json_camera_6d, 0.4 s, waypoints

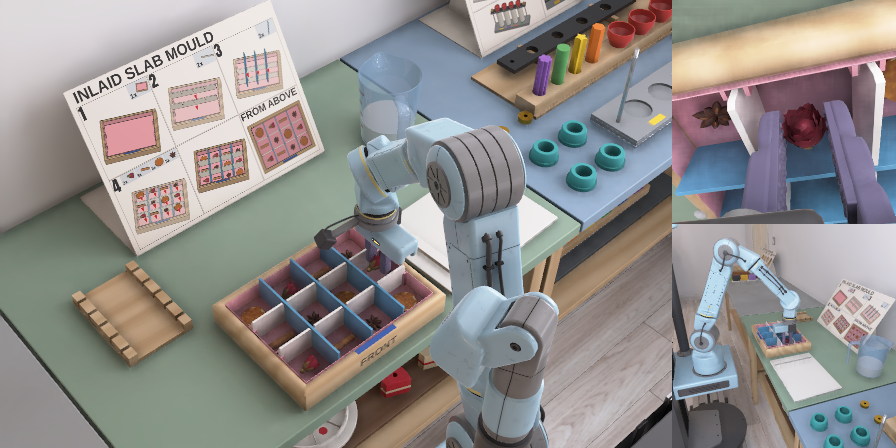R 62 53 1602, -1 70 71, 66 54 -53, 22. Base. Camera 2014, 0 -70 -71
{"arm": {"position": [0.062, 0.053, 1.602], "rotation": [0.755, -0.463, 0.465, 0.656, 0.541, -0.526], "gripper": 0.022}, "base": [0.000, 0.000, 0.000]}

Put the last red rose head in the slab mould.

{"arm": {"position": [0.063, 0.072, 1.622], "rotation": [0.754, -0.464, 0.464, 0.656, 0.541, -0.525], "gripper": 0.037}, "base": [0.000, 0.000, 0.000]}
